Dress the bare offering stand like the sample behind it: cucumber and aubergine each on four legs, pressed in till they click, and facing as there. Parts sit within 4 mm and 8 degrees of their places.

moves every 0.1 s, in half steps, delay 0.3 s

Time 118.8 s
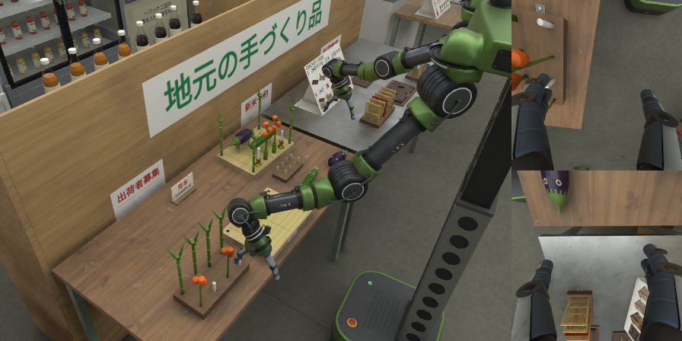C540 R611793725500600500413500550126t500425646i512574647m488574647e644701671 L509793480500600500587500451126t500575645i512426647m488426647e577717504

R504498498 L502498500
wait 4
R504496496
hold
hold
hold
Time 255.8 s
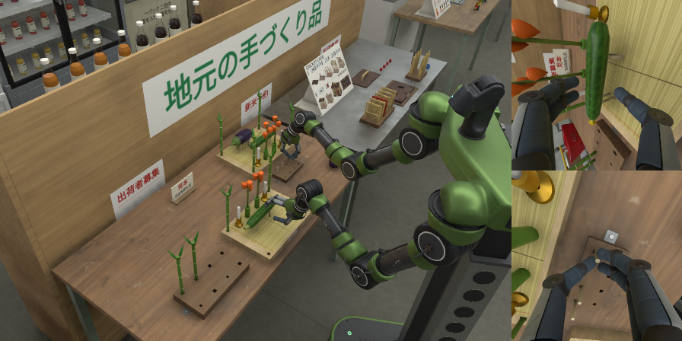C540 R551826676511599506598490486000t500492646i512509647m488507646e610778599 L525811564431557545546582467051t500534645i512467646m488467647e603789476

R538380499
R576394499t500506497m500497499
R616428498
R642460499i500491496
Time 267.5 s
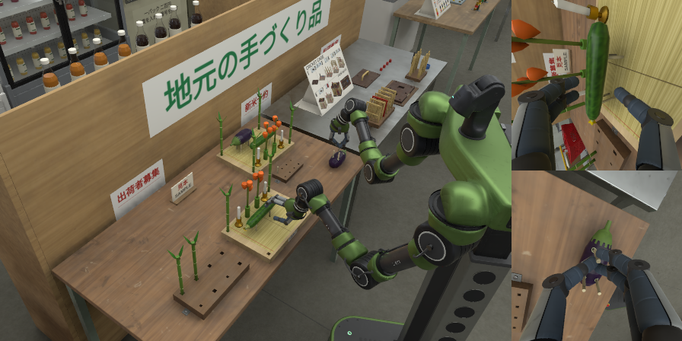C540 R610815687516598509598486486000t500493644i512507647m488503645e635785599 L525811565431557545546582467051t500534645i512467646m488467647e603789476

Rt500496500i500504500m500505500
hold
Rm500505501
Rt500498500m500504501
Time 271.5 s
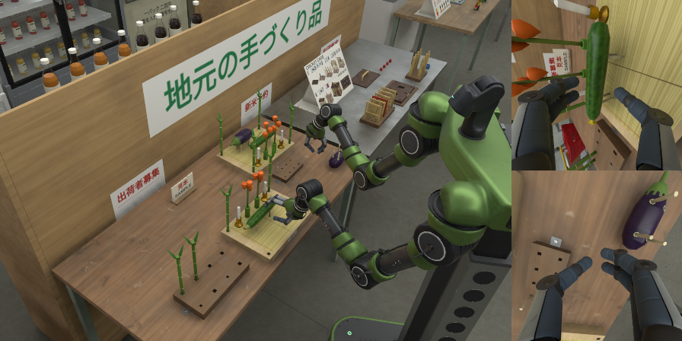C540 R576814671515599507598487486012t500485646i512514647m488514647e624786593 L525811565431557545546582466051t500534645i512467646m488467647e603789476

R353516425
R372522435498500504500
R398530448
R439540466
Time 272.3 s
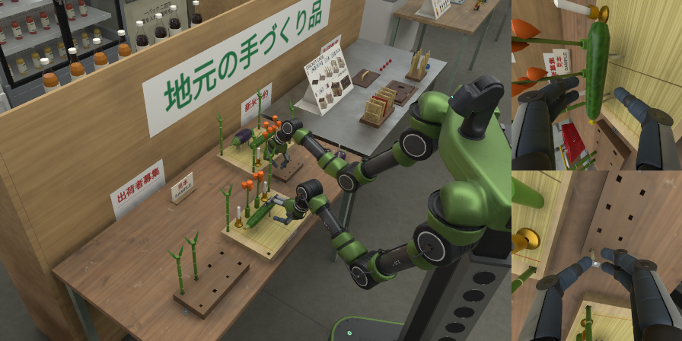C540 R534822651513599506598488486012t500485646i512514647m488514647e606783587 L525811564431557545546582467051t500534645i512467646m488467647e603789476

R502500498
hold
hold
R502496498t500505500i500495500m500495500
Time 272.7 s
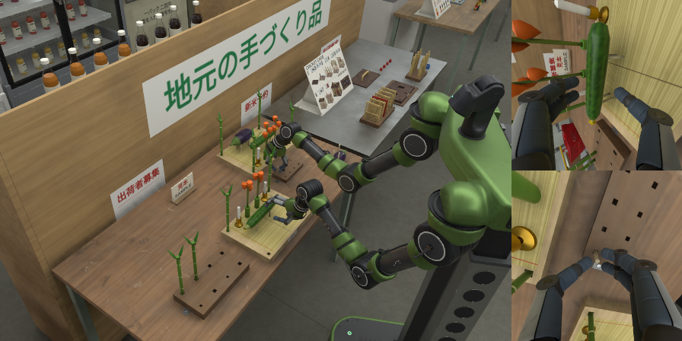C540 R534826651512599506598489486012t500485646i512514647m488514647e606783586 L525811565431557545546582467051t500534645i512467646m488467647e603789476

R504494498
Rt500505500i500495500m500495500
Rt500505500i500495500m500495500
Rt500505500i500495500m500495500
R502494498t500501499i500499499m500499499
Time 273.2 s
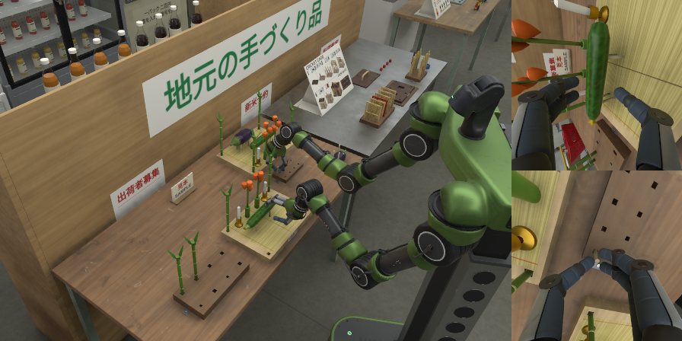C540 R534826651512599506598489486004t500489646i512511647m488510647e606783586 L525811565431557545546582467051t500534645i512467646m488467647e603789476

R506472500t500503498i500497498m500498498
R516450505t500506497i500494497m500497498
R555446522t500507496m500496498
R597456537t500506497i500493497
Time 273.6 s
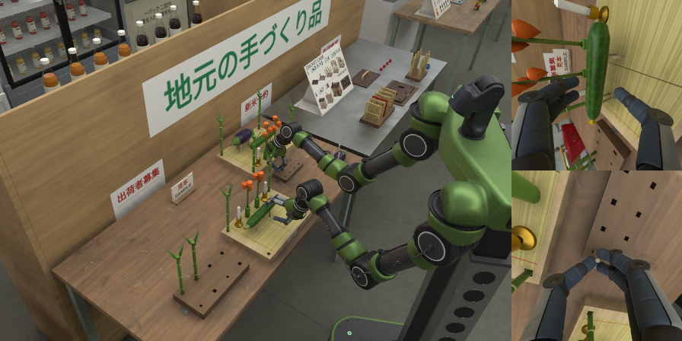C540 R534826651512599506598489486000t500492646i512509647m488506646e606783586 L525811565431557545546582467051t500534645i512467646m488467647e603789476

R630470549m500497499
R644474557i500492497
R646476559
R648476559500500500500
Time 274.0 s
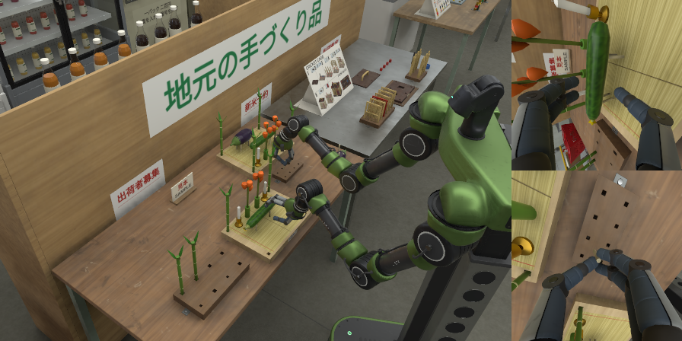C540 R544818655512599506598489486000t500494644i512508646m488504645e609784587 L525811564431557545546582467051t500534645i512467646m488467647e603789476

R646476557
R648476559
R648476559
R648476559
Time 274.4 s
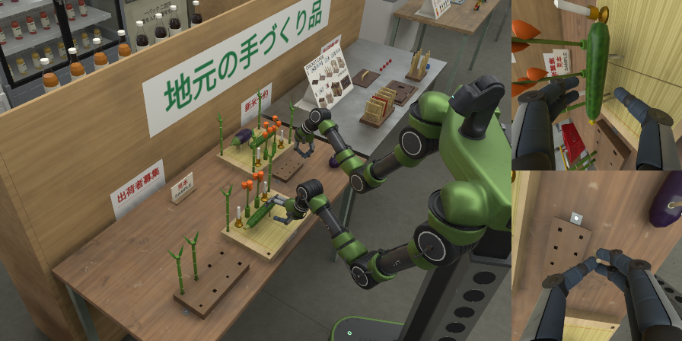C540 R568814665511599506599490486000t500494644i512508646m488503645e619787589 L525811565431557545546582467051t500534645i512467646m488467647e603789476

R642476557
R634480553
R608492542
R577504529
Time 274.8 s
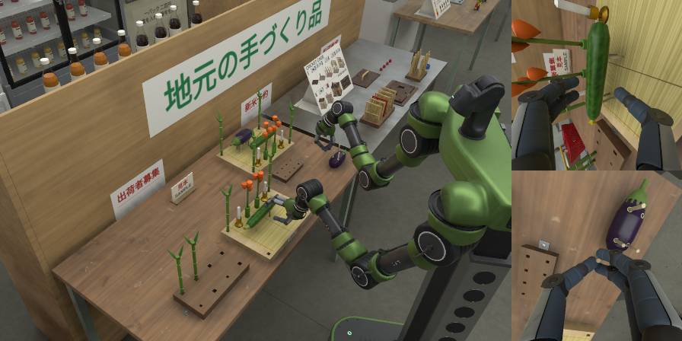C540 R593810675511599506599490486000t500493644i512508646m488503645e629787593 L525811565431557545546582467051t500534645i512467646m488467647e603789476

R543508514
hold
hold
hold
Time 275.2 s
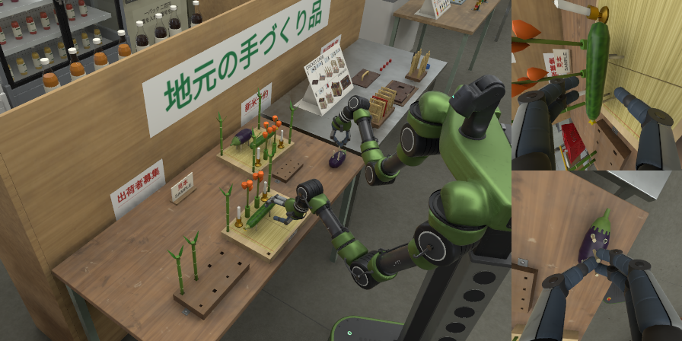C540 R611810682511599506599490487000t500493644i512508646m488503645e636786598 L525811565431557545546582467051t500534645i512467646m488467647e603789476

R514506497504500492500
R526512499507500486500
R528516499
R520512499
R512510500502500498500
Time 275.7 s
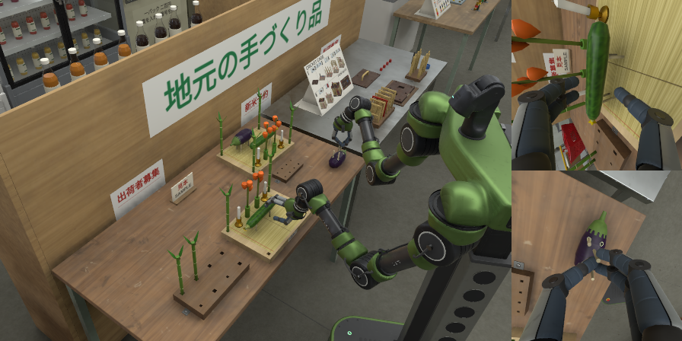C540 R612810683512599506598489486000t500493644i512508646m488503645e636786598 L525811564431557545546582467051t500534645i512467646m488467647e602789476

R506512498
R502516498
R502520498t500503499i500494497
R502518498t500501500i500498499m500499500
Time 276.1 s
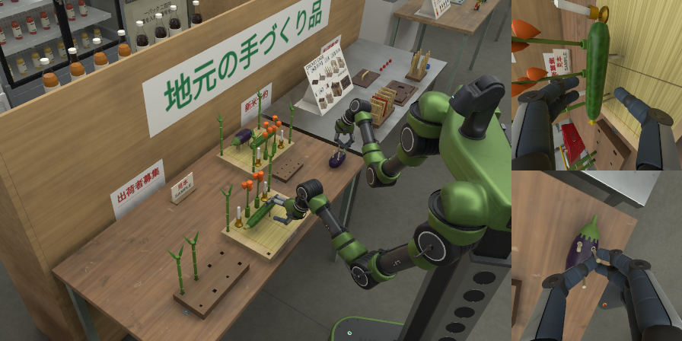C540 R616813683518598509598484486000t500493644i512508646m488503645e637787596 L525811565431557545546582467051t500534645i512467646m488467647e603789476

R502512498t500499500i500501500m500501500
Rt500498500i500502500m500503500
Rt500497500i500503500m500504500
Rt500497500i500503500m500504500
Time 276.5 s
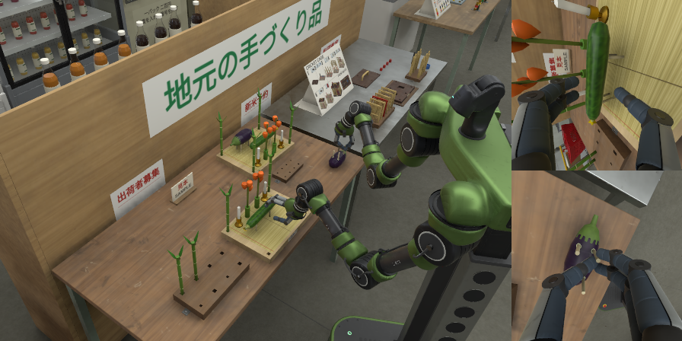C540 R616817683518598509598483486000t500493645i512508646m488503645e637788595 L525811565431557545546582467051t500534645i512467646m488467647e602789476

hold
Rt500498500m500504501
Rt500498500m500504501
R502488498t500498501m500504502
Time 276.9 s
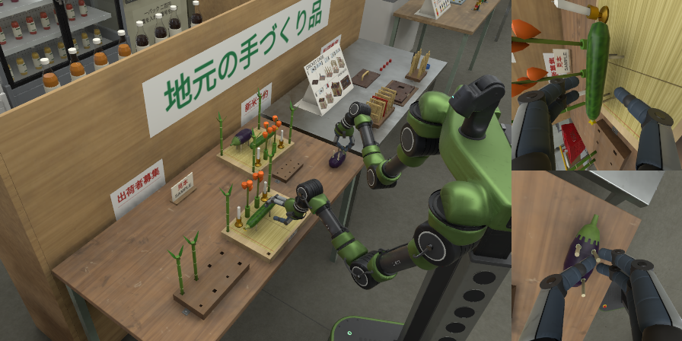C540 R616817683518598509598483486002t500490645i512511647m488506645e637788595 L525811565431557545546582467051t500534645i512467646m488467647e603789476

R500470496t500498501m500503501
R500462496t500503501i500495500m500497501
R500470496t500504500
Rt500505500i500495500m500495500
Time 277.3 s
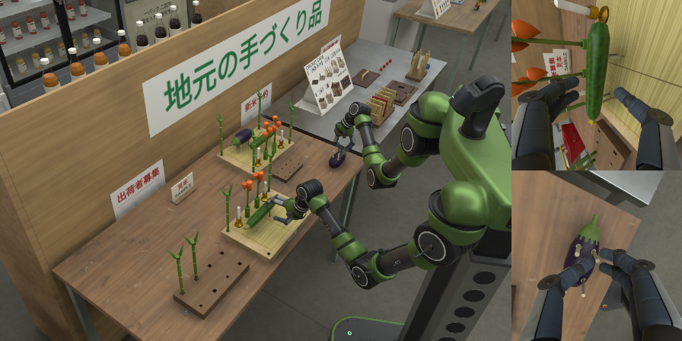C540 R616817683518598509598483486007t500488645i512513647m488510646e637788595 L525811565431557545546582467051t500534645i512467646m488467647e602789476

Rt500505500i500494500m500495500
Rt500502499i500498499m500498499
R502500498t500507497i500494498m500494498
R502502498t500513494i500490496m500490496
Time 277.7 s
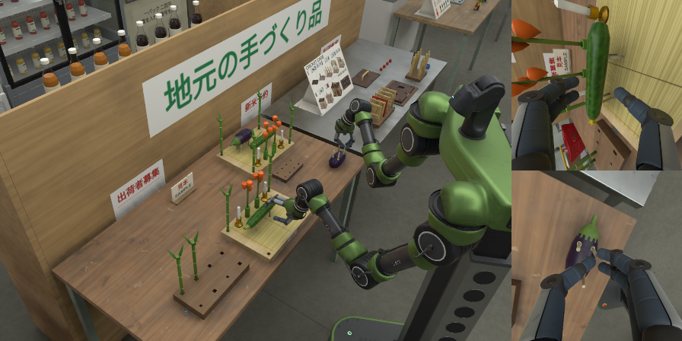C540 R616812683518598509598484486000t500491645i512508647m488508647e637787596 L525811564431557545546582467051t500534645i512467646m488467647e602789476

Rt500515493i500488495m500488495
R502506496t500510495i500491496m500491496
R502508496t500503499i500497499m500497499
R502516494t500499501i500499500m500499500
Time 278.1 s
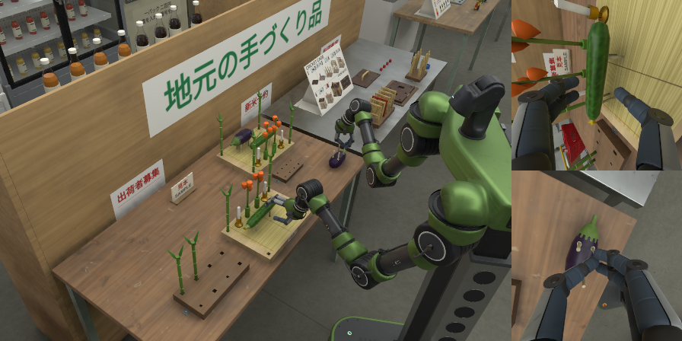C540 R616813683518598509598483486000t500496644i512504646m488504646e637787596 L525811565431557545546582467051t500534645i512467646m488467647e602789476

R502524492t500499500i500501500m500501500
R502528492m500499500
R502526494i500501501
R502524496t500504499i500500502m500497499
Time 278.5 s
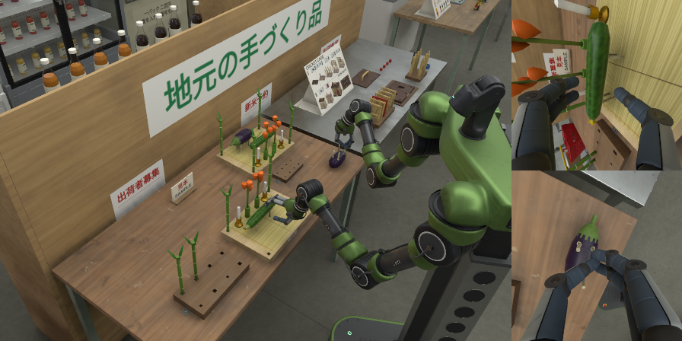C540 R616813682518598510598484486000t500496644i512503645m488503646e637787596 L525811564431557545546582467051t500534645i512467646m488467647e603789476

Rt500510495i500495500m500492496
Rt500515493i500492499m500489495
Rm500490495
hold
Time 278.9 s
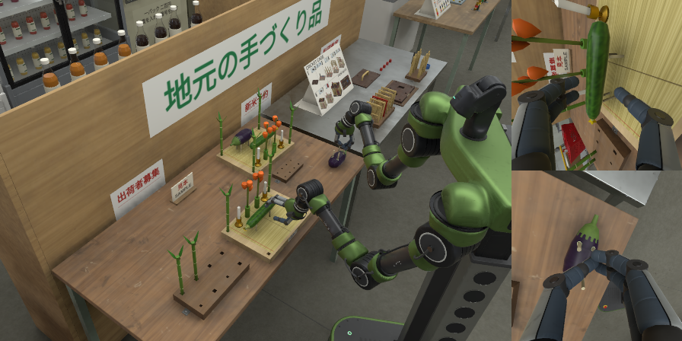C540 R616814682518598511598484486000t500494644i512501643m488503646e637788595 L525811564431557546546582467051t500534645i512467646m488467647e602789477

R504520496
R504510498
R502500500t500512494i500493499m500492496
R502490502t500500499i500505503m500504500
R502484502t500476503i500522505m500527503
